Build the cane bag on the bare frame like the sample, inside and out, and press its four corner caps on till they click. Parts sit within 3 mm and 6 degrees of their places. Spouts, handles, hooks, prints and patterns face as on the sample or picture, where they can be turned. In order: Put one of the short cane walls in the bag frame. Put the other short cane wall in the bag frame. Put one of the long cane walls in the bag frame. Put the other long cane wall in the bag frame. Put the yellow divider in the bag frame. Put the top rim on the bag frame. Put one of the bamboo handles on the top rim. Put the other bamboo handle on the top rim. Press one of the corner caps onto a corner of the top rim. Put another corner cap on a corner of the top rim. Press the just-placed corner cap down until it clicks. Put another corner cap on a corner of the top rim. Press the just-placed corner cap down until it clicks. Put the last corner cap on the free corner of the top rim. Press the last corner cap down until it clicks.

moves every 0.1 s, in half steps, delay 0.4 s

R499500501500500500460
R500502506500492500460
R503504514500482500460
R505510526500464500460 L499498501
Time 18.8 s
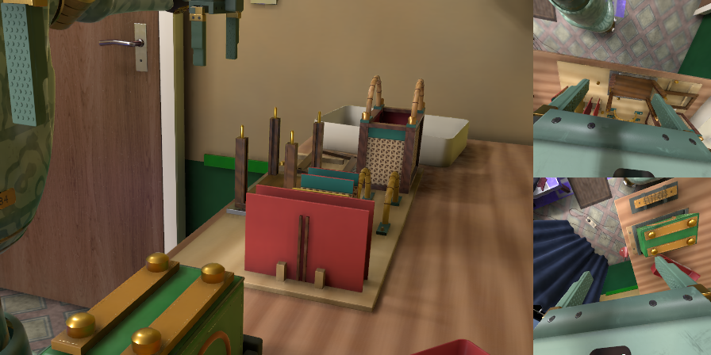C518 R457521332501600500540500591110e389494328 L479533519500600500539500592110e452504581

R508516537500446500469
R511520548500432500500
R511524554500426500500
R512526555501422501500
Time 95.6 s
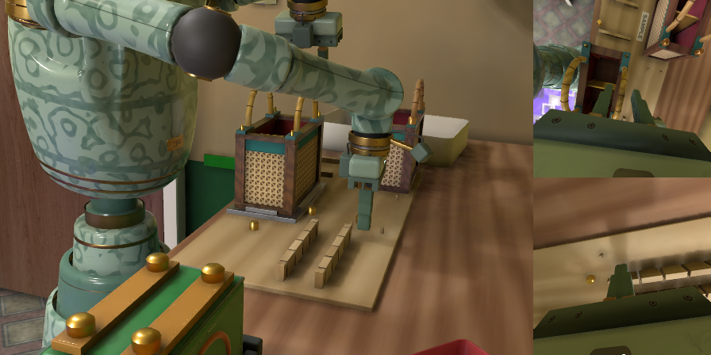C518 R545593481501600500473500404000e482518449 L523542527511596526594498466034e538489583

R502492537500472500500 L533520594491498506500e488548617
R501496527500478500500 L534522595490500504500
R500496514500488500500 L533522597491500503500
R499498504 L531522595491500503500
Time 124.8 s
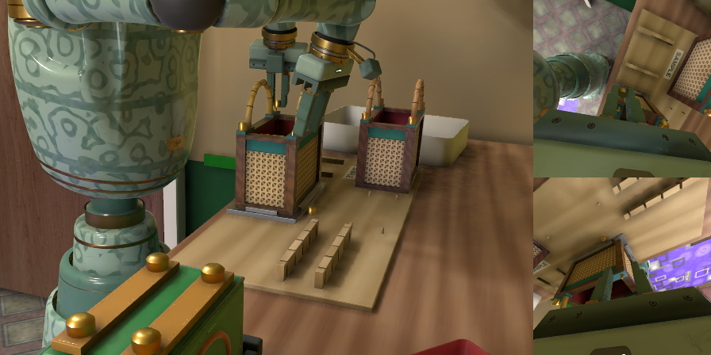C518 R521558497477596513450500414034e479503442 L508558558503597524597502477015e541506608

R499576504
R499556501
R499538501 L499500501
R499518501
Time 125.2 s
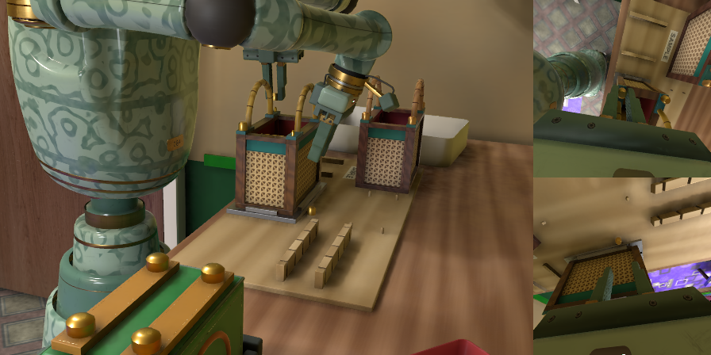C518 R525573505471595510466500406034e486510454 L507555551508598520594499467015e541504601

hold
hold
hold
hold
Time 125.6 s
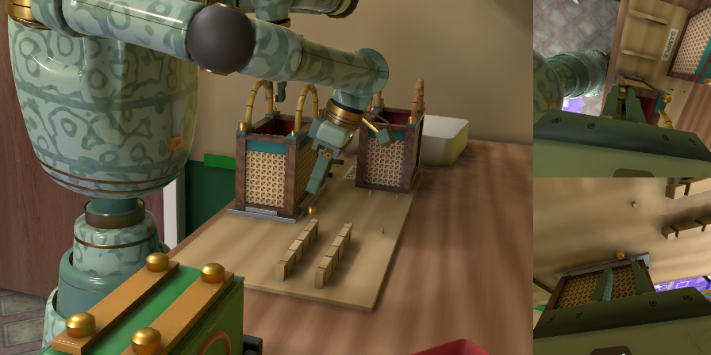C518 R525586506472595510466499406034e486518456 L507555551508598520594499466015e541505601

hold
R497498500
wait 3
L499502501
L500504503
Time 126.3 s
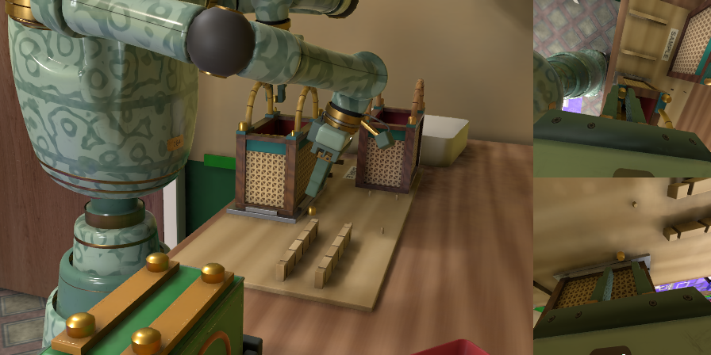C518 R525587506472595510466500406034e486518456 L507555551508598520594499466015e541505601

L500506503
L499508501
L499510499
L499508499e499516496
L499508499
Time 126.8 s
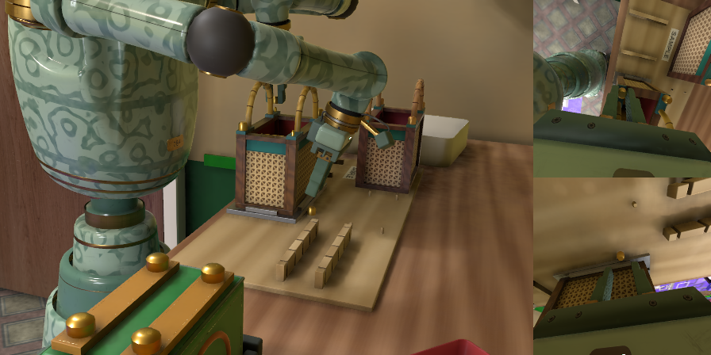C518 R525587506472595510466500406034e485518456 L507556551508598520594499466015e541505601

L500510500500500500510
L499506501500500500507
hold
hold
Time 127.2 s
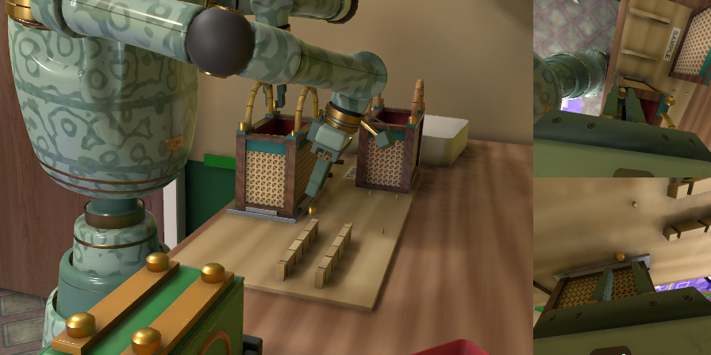C518 R525587506472595510466500406034e485518456 L507558551508598520594500466015e541508601

hold
L500496500496500501500
L500494500489500503500
L500490500482500507500
L499488499477500508500
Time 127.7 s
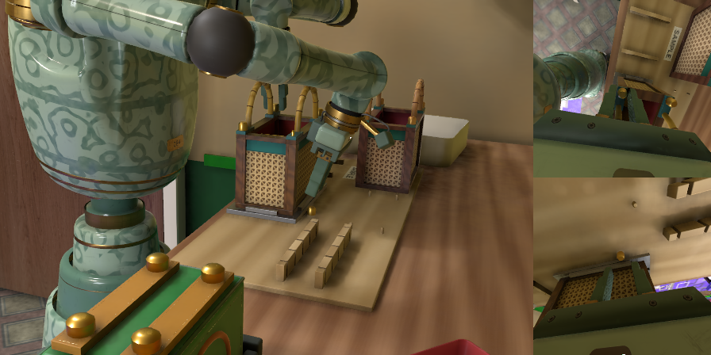C518 R525587506472595510466500406034e486518456 L507559551508598520594500466022e541509601

L499490499479500507500
L500494500486500505500
L500496500
hold
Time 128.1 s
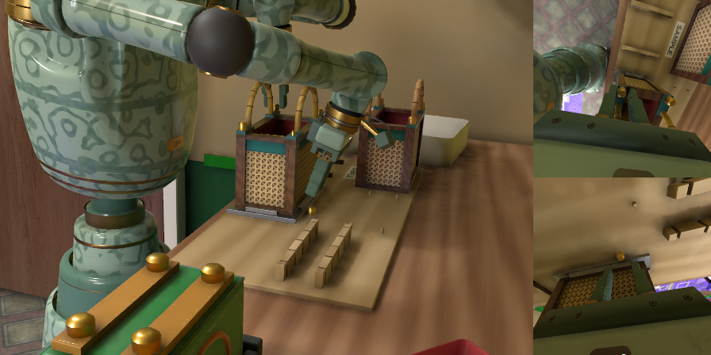C518 R525587506472595510466500406034e486518456 L507558551505599512594500466022e541512606

hold
L497500500499500499478
hold
hold
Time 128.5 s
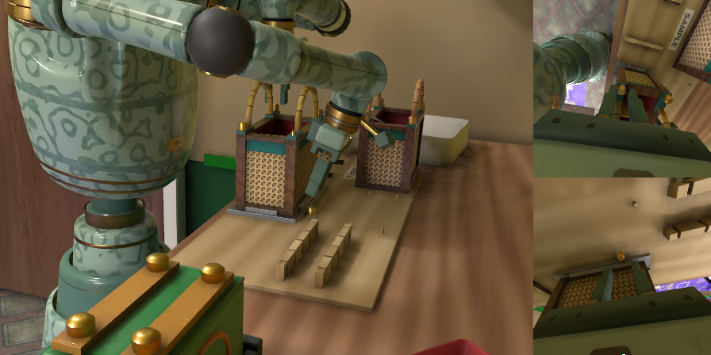C518 R525587506472595510466500406034e485518456 L507557551501600501594500467022e539516613

hold
L500500500
L500506500
L499512501
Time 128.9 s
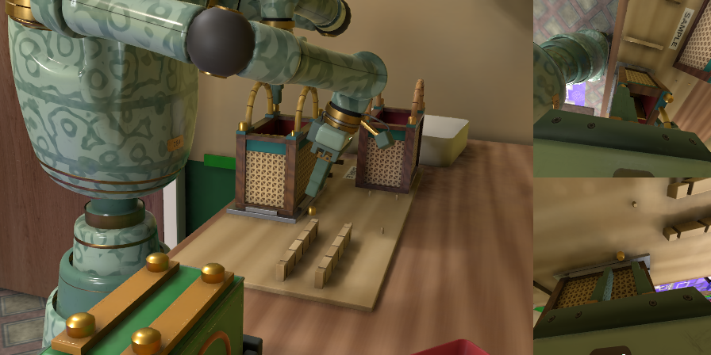C518 R525587506472595510466500406034e486518456 L506557551501600500594499467000e539516613

L499516501
L499524501501500501500
L499530501
L499534501e493538501
L499534501
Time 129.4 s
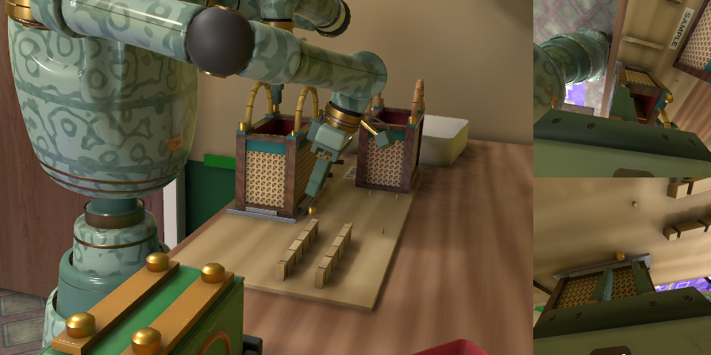C518 R525587506472596510466500406034e485518456 L507557551501600500594499467000e539516613

hold
hold
L499524501
L499512501
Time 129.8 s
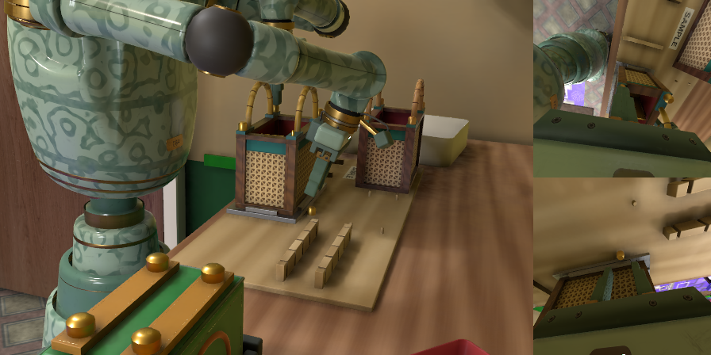C518 R525587506472596510466500406034e485518456 L507557551502600500594498467000e539517613

L499502501
L499494501500500500522
L499492501500500500500
hold
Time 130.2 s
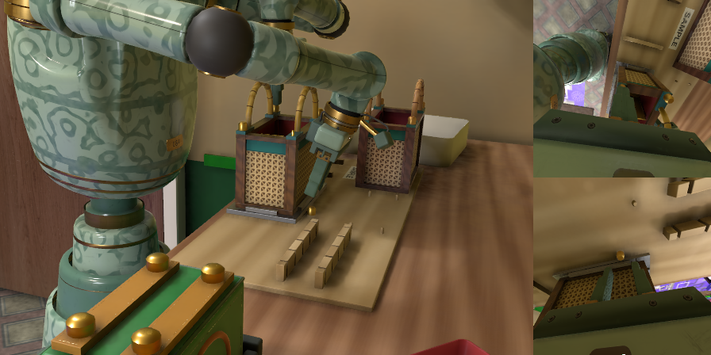C518 R525587506472595510466500406034e485518456 L507557551501600501594499467000e539517613

hold
hold
L499504501506500497500
L499508501513500496500
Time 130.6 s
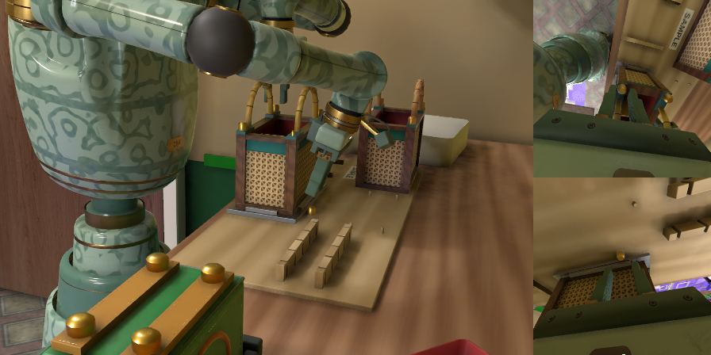C518 R525587506472595510466500406034e486518456 L507556551501600501594500467022e539516613

L500512500518500493500
L500514500523500492500
L499512501518500493500
L499506501513500496500
L499502501
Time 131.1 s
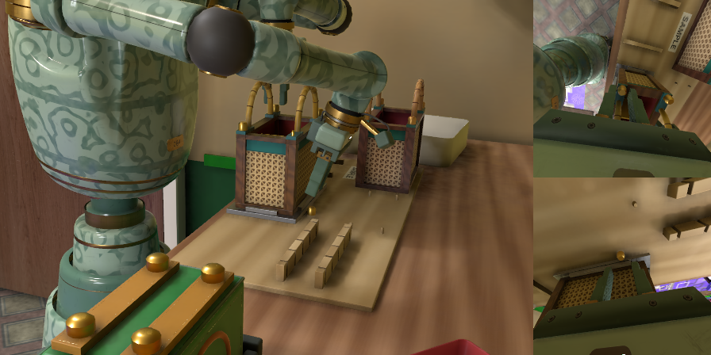C518 R525587506472595510466500406034e485518456 L507557551502600505594500467022e540514610

L500500500501500499500
L500500500
L500500500501500499478
hold
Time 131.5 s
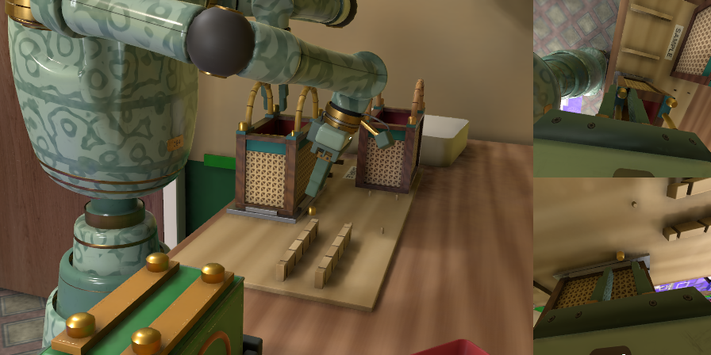C518 R525587506472595510466500406034e485518456 L507560551507598519594500467022e541510602

L499500501500500500500
hold
hold
hold
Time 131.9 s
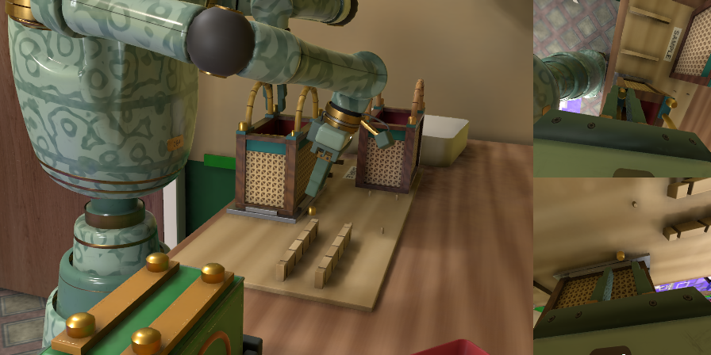C518 R525587506472595510466500406034e485518456 L507560551508598521594499467015e541509601

L499500501500500500509
hold
L497498500500500500509
L497496500500500500509
L500492500500500500509
L500490500500500500509
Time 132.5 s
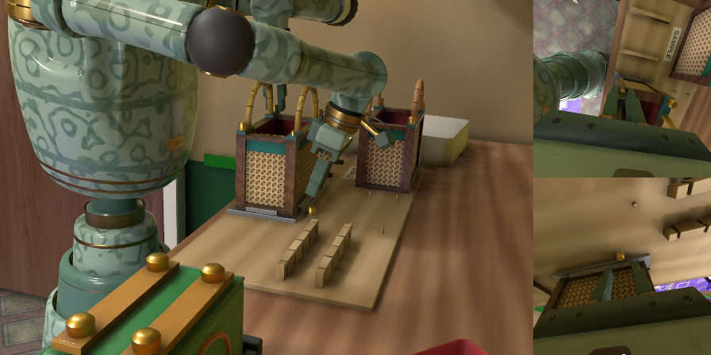C518 R525587506472595510466500406034e485518456 L507560551508598520594499467015e541509601

L497492500500500500509
L497494500500500500509
L499496501
L499496501500500500509
hold
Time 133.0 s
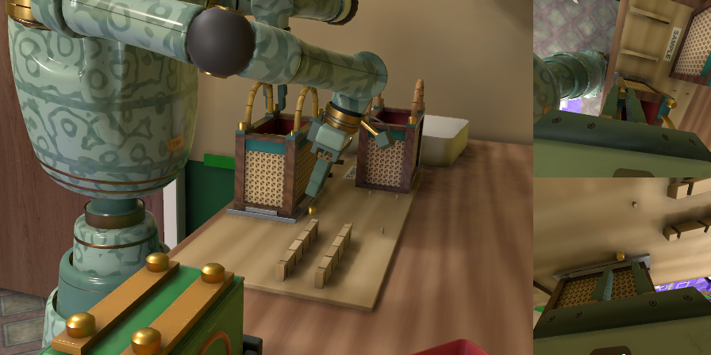C518 R525587506472595510466500406034e485518456 L507559551508598520594500467016e541508601

hold
R499510501 L499502501500500500490
R501524501 L499506501500500500518
R501534501
R500538500
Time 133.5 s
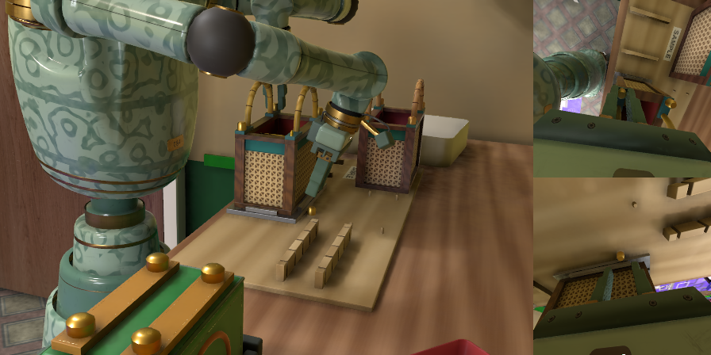C518 R525587506472595510466500406034e485518456 L507559551508598520594500467016e541508601

R499532499
R499524499
R500512500
hold
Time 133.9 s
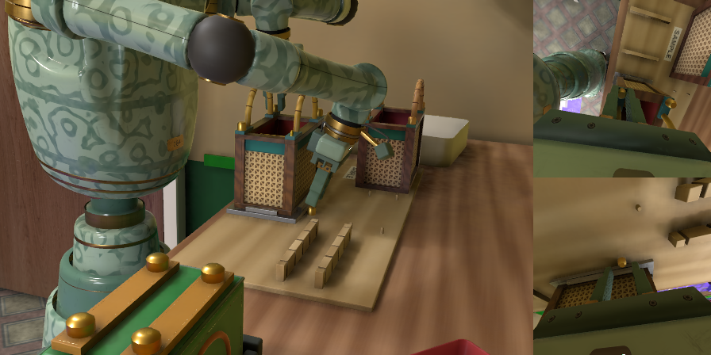C518 R526593506472595510466499406034e486521457 L507560551508598520594499467015e541509602

hold
R499500501500500500466
hold
hold
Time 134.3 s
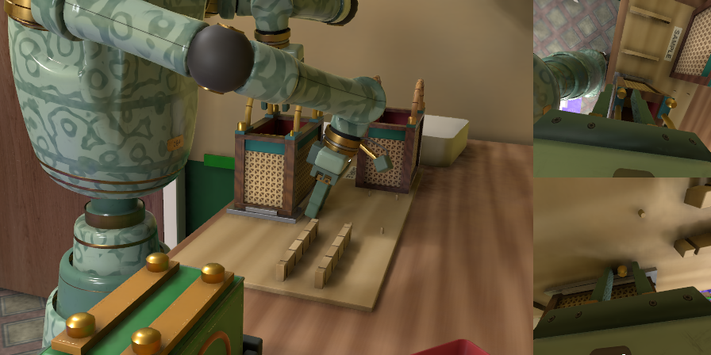C518 R526597506472595510466499406034e485524459 L507560551508598520594500467034e541509601

hold
hold
hold
R500486500 L503486503e500498506
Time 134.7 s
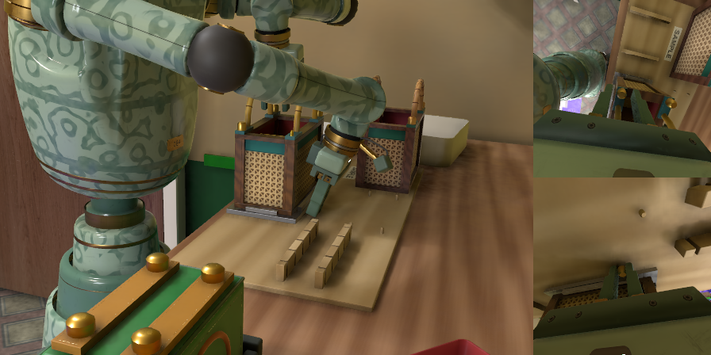C518 R526597506472595510466499406015e485524459 L507560551508598520594500467034e541509601

R501472499 L511472509497500500500
R507456496 L529466524493500501500
R513440493501502501500 L549468539489500505500
R514424492501510501500 L566476550484500507500
R510414487500520500500 L576482558483500505500
R503420486499528501500 L573488558484500504500e460532605
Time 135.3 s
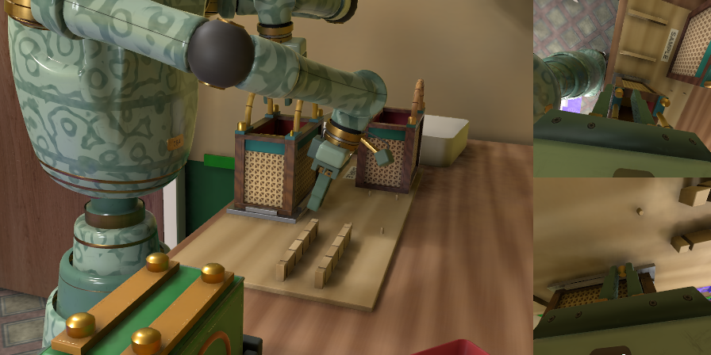C518 R526593505472595510466500406015e485522458 L509556552507598518594499467034e541508603

R496428484499534501500 L562492549487500504500
R493434484500536500500 L545496535491500503500
R496434484500536500500 L528498520496500501500
R495436486501536501500 L513500510497500500500
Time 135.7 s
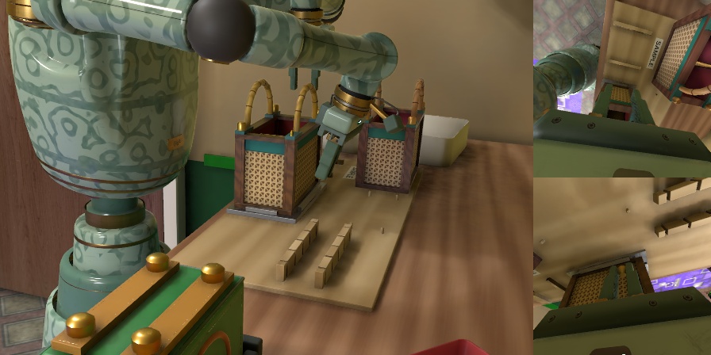C518 R529577503473596513456500410015e486513455 L523551564502600506594500467034e536510627

R493438487500534500500
R482448490500534500500
R466458494500534500500
R450478501500532500500
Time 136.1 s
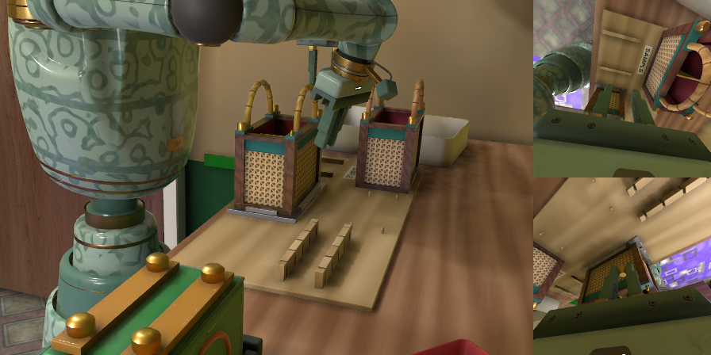C518 R528562500478595520433500426015e482507447 L532550570500600500594500467034e530514640

R443494508501528501500
R456506506501520501500
R473514504500512503500
R489512503
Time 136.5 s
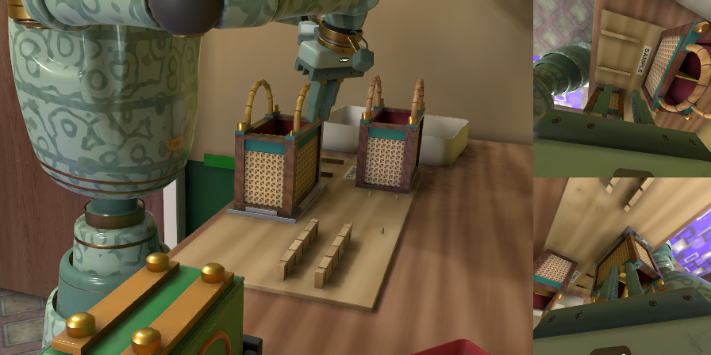C518 R522551498485596525416501446015e476504439 L532551570500600500594500467034e529514641

hold
hold
R499500501
hold
